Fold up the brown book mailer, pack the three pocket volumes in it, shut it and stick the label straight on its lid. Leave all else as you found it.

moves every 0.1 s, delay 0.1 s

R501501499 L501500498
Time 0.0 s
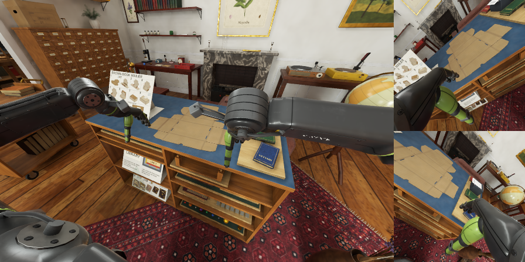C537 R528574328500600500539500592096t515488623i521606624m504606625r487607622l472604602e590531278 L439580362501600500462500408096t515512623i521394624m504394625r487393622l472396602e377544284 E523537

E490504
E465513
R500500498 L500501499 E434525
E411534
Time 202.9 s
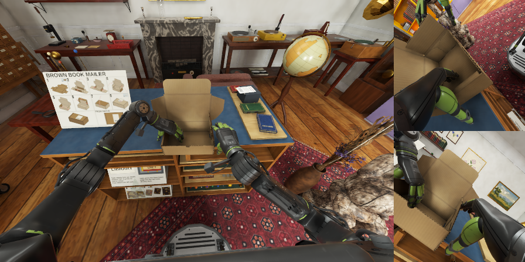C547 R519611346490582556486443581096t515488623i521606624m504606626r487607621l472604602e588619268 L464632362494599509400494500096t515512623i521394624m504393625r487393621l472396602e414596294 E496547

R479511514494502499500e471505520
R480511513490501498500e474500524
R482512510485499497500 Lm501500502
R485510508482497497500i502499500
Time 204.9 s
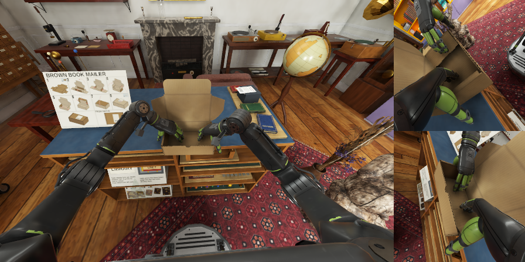C547 R516622347506600502421504562096t515488623i521606624m504606625r487608622l472604602e584608289 L464633362494599509400494500096t515512623i521394624m504393625r487393621l472396602e414596294 E496547

R507509508511486499500
R507509510511486499500 Lm500502502
R507509511511486499500m500501500
R506508508509489499500r499499500
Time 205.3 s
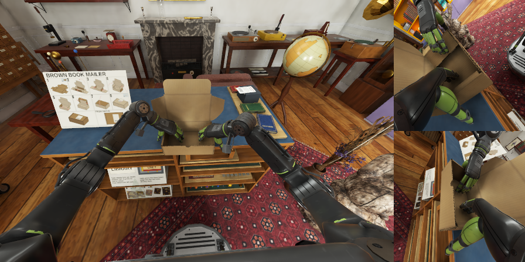C547 R518625351505598520410496543096t515488623i521606624m504606625r489604622l472604602e589607286 L464633362494599509400494500096t515512623i521394624m504393625r487393621l472396602e414596294 E496547

Rr498500500
R501503502r498501500
Rm500499501
Ri500498501r499499500l500499501 Lm501502503
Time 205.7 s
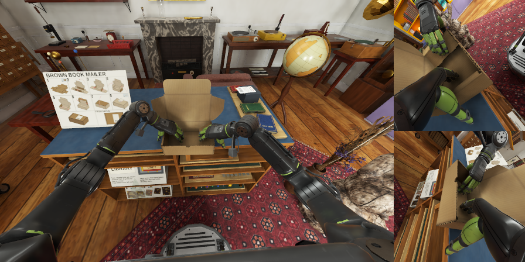C547 R519626353504597526407494535096t515488623i521606624m504608625r487605622l472604602e590607285 L464633362494599509400494500096t515512623i521394624m504393625r487393621l472396602e414596294 E496547

R501502504498497500500t500504501i500490501m500499500r501500500l500497502
R502502509496491501500i500491501
R503502512494487502500t500507501i500498501l500497501
R504501513493486503500t500506500l500497502
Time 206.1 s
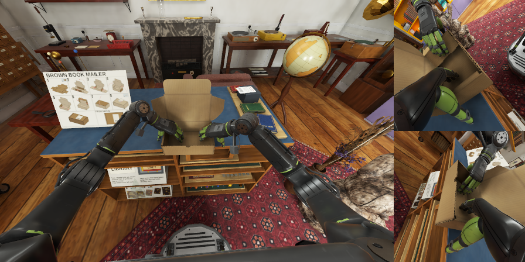C547 R519626355501598522404494527096t515492624i522601624m504607625r488605622l472601604e589605289 L464632362494599509400494500096t515512623i521394624m504394626r487393621l472396602e414596294 E496547

R504501514493486503500t500505500l500499501
R503501514494486502500t500505500l500501500 Lm500502501
R502501513494486502500t500506500i499500500l500498501
R502501513494486503500t500505500l500496502
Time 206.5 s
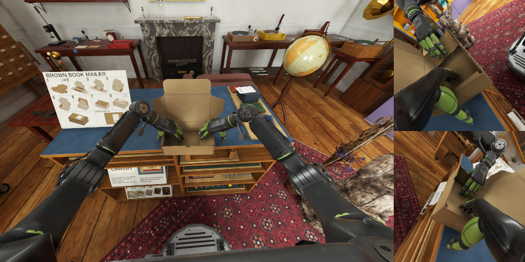C547 R520626360493599512401492507091t515500624i522604625m504607625r488605622l472600605e585600297 L464632362494599509400494500096t515512623i521394624m504394626r487393621l472396602e414596294 E496547

R502501509495490502500t500506500
R501501504t500509500i499500500l500497501
Rt500513500l500496502
Rt500514500l500498501
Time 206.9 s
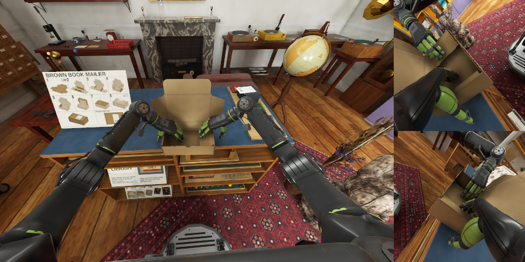C547 R521626363489599504401489496083t515509624i521606624m504607625r488605622l472595607e581597300 L464632362494599509400494500096t515512623i521394624m504394625r487393621l472396602e414596294 E496547

Rt500513500l500490502
R500503500500500500500t500511500l501492502
Rt500509500l500493501
Rt500506500l500501500
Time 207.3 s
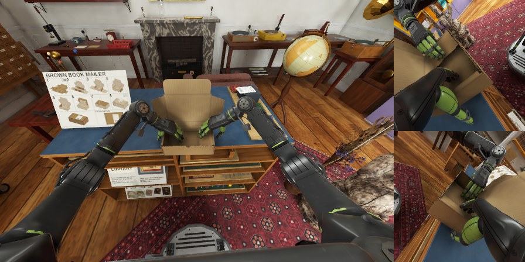C547 R521626363489599505401489496067t515525625i521607624m504607625r488605622l472587609e581598300 L464632362494599509400494500096t515512623i521394624m504394625r487393621l472396602e414596294 E496547

Rt500505500l500501500 Lm500502502
hold
hold
Rt500501500
R500503500t500501500
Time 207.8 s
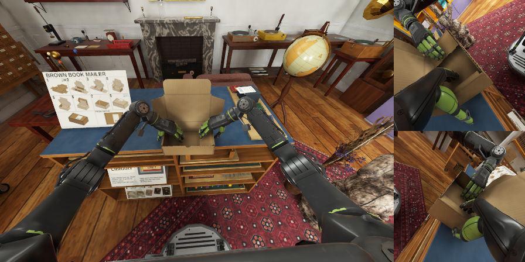C547 R521626363489599505401489496061t515531625i521607624m504607625r488605622l472588609e581598300 L464632362494599509400494500096t515512623i521394624m504394625r487393621l472396602e414596294 E496547

hold
Rt500501499i500497501m500497501l500512495
Rt500503498i500495502
hold
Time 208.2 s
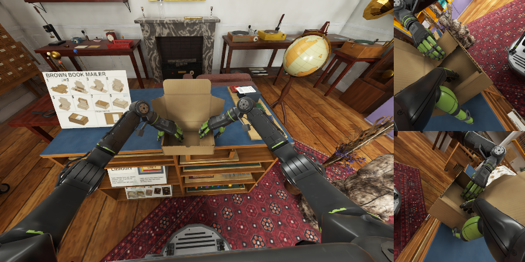C547 R520626363489599505401489496059t515532624i521606624m504606625r488605622l472594607e581598300 L464632362494599509400494500096t515512623i521394624m504394625r487393621l472396602e414596294 E496547

R500502500t500502499m500498500
hold
hold
R501502500
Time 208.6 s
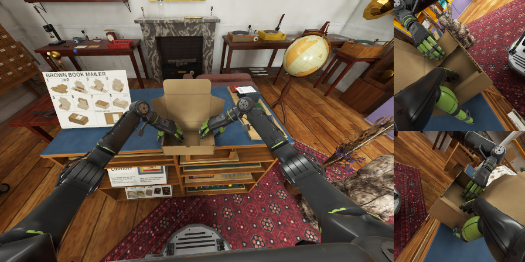C547 R520627363489599505401489496054t516535623i521603625m504604625r488605622l472600604e581598300 L464632362494599509400494500096t515512623i521394624m504394625r487393621l472396602e414596294 E496547

hold
R500503500
hold
hold
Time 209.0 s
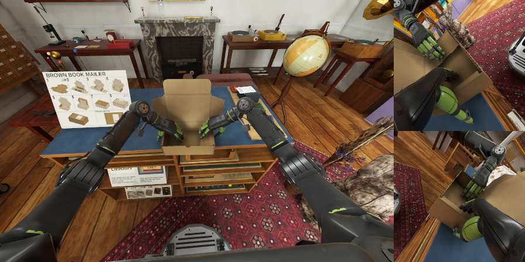C547 R520627363489599505401489496054t516535623i521603625m504604625r488605622l472600604e581598300 L464632362494599509400494500096t515512623i521394624m504394625r487393621l472396602e414596294 E496547

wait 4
R500503500
hold
hold
hold
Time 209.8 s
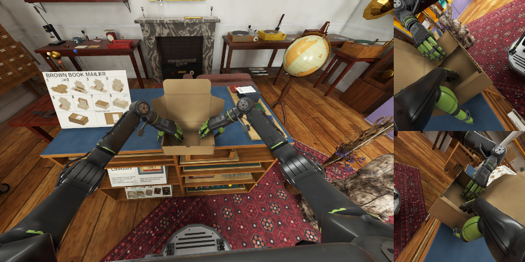C547 R520627363489599505401489496053t516535623i521602625m504604625r488605622l472600604e581598300 L464632362494599509400494500096t515512623i521394624m504394626r487393621l472396602e414596294 E496547

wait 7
Lm500501503
hold
hold
hold
Lm500501501
hold
hold
hold
hold
hold
Lm499501501
hold
hold
hold
Lm500502501
hold
hold
Lm500502502
hold
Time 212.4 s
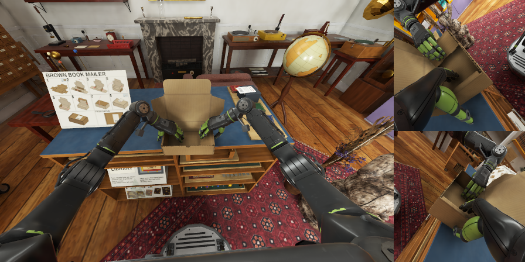C547 R520627363489599505401489496053t516535623i521602625m504604625r488605622l472600604e581598300 L464632362494599509400494500096t515512623i521394624m504394625r487393621l472396602e414596294 E496547

hold
Lm500502503
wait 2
R500502500
R500503500
hold
R500503500 Lm500501502
R500503500
R500504500
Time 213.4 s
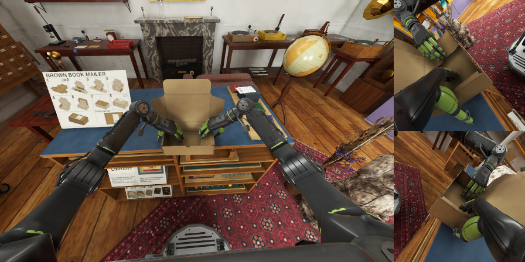C547 R520628363489599505401489496053t516535623i521602625m504604625r488605622l472600604e581598300 L464632362494599509400494500096t515512623i521394624m504394625r487393621l472396602e414596294 E496547

hold
R500503500
hold
R499503500
hold
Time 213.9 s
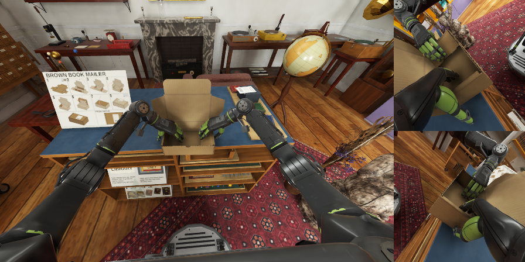C547 R520628363489599505401489496053t516535623i521602625m504604625r488605622l472600604e581598300 L464632362494599509400494500096t515512623i521394624m504394625r487393621l472396602e414596294 E496547

hold
hold
hold
Lm500501501
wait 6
Lm500502502
hold
hold
hold
hold
hold
Lm500502503
hold
hold
hold
hold
Lm500501501
hold
hold
hold
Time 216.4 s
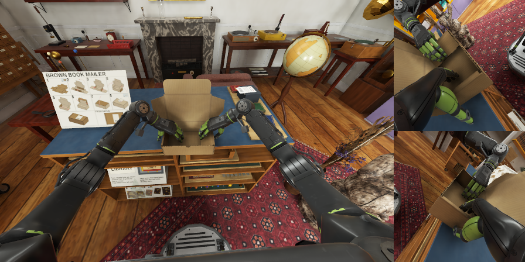C547 R520629363489599505401489496053t516535623i521602625m504604625r488605622l472600604e580598300 L464632362494599509400494500096t515512623i521394624m504393625r487393621l472396602e414596294 E496547

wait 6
R500500500
R499499500
R499499500
R498499500500500501500
R498498500
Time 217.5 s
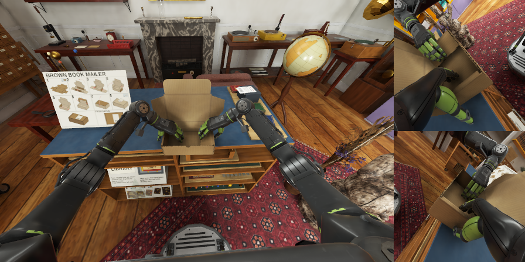C547 R519628363489599505401489496054t516534623i521602625m504604625r488605622l472600604e580598300 L464632362494599509400494500096t515512623i521394624m504393625r487393621l472396602e414596294 E496547

R498498499
R498498499
R498499500t500504499r500499500
R499499500500500501500t501506498m500499500
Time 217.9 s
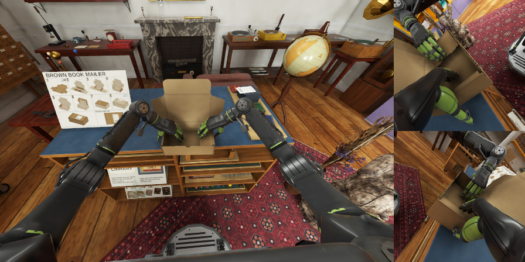C547 R519627363488599505401488496056t515532623i521602625m504604625r488605622l472600604e580598300 L464632362494599509400494500096t515512623i521394624m504394625r487393621l472396602e414596294 E496547

Rt501507498i500499500
Rt501508498i500498501r500499500
Rt501509498i500498501m500499501
Rt501510497i500498501m500498501r500499500
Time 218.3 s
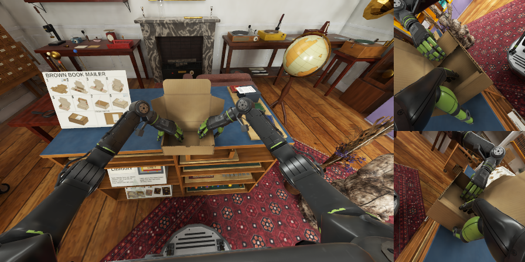C547 R519627362487599505401488496054t516533623i521601626m504603626r488604622l472600604e580598300 L464632362494599509400494500096t515512623i521394624m504394625r487393621l472396602e414596294 E496547

Rt501511496i500496501m500498500r500498500
Rt501512496i500496501m500498500
R498501500t501513496i500495501m500498500r500498500l500500501
R498501500t501514495i500495501m500498500r500498500
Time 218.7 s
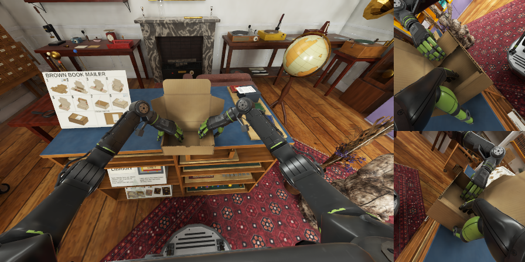C547 R519627363487599505401488496051t516534623i521600626m504601626r488602622l472600604e580598300 L464632362494599509400494500096t515512623i521394624m504394625r487393621l472396602e414596294 E496547

Rt501515495i500494501m500497500r500498500l500499501
Rt501516494i500494501r500498500l500502499 Lm499500502
Rt501517494i500494502m500498500r500497500l500501500
R497501499t502518493i500494501m500498500l500499501
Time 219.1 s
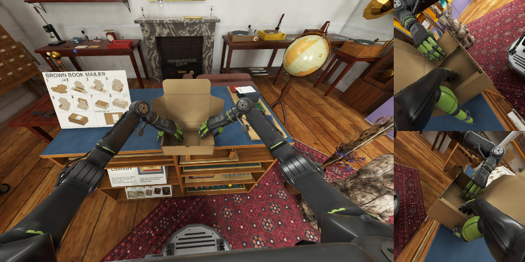C547 R519627363488599505401488496046t516536623i521597627m504598626r488599622l472601604e580598300 L464632362494599509400494500096t515512623i521394624m504394625r487393621l472396602e413596294 E496547

Rt502519493i500493502m500498500r500497500l500499500
Rt502519492m500498500r500497500
Rt502520492i500493501m500498500r500497500l500498501 Lm500499501
Rt502520492r499499500l499500500
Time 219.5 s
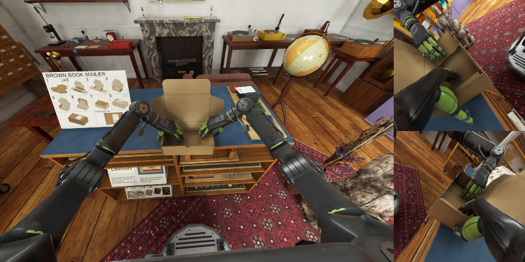C547 R519627363488599505401488496042t516538622i521594628m504595626r488595622l473597606e580598300 L464632362494599509400494500096t515512623i521394624m504395626r487393621l472396602e413596294 E496547

Rt503522491i499493501m500498500r499501500 Lm500498501
Rt503523490i499493501m500498500r500501500
Rt503523490i499492501m500497500r500499500
Rt503523489i500492501r500496500l500501499 Lm499497501
